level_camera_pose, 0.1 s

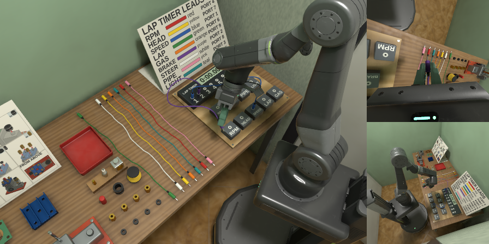R 144 870 586, -20 86 -47, -36 -51 -78, 11. Base. Camera 1042, 1 83 56, 100 -1 0
R536718397480586453464449422011 B500500500

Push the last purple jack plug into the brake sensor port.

R538711402455582465474450417000
